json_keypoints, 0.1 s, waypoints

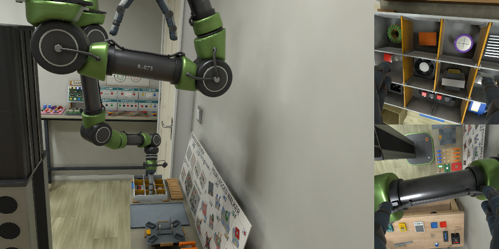R 274 -203 1619, 0 0 -100, 100 0 0, 126, tips 0 -75 146, 12 74 147, -12 74 147. L 360 426 848, -1 21 -98, 1 -98 -21, 126, tips 0 76 145, 12 -74 146, -12 -74 147. Base. Camera 235 -981 1625, 20 93 -30, 98 -18 8
{"right": {"points": [273.9, -202.5, 1738.7, 200.6, -202.5, 1618.9, 346.7, -202.5, 1618.6], "thumb": [0.0, -74.8, 145.6], "index": [11.5, 73.6, 146.7], "middle": [-11.5, 73.6, 146.7]}, "left": {"points": [360.6, 400.7, 965.0, 360.7, 355.1, 832.1, 359.0, 497.8, 863.5], "thumb": [0.0, 76.0, 145.3], "index": [11.5, -73.9, 146.5], "middle": [-11.5, -74.0, 146.6]}, "base": [0.0, 0.0, 0.000]}

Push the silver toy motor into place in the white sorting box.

{"right": {"points": [273.9, -202.1, 1738.8, 200.7, -202.1, 1618.9, 346.8, -202.1, 1618.8]}, "left": {"points": [356.3, 406.2, 963.0, 362.2, 362.9, 829.6, 341.9, 503.1, 862.5], "thumb": [0.0, 74.9, 145.3], "index": [11.5, -73.8, 146.6], "middle": [-11.5, -73.9, 146.7]}, "base": [-0.2, 0.6, 0.000]}
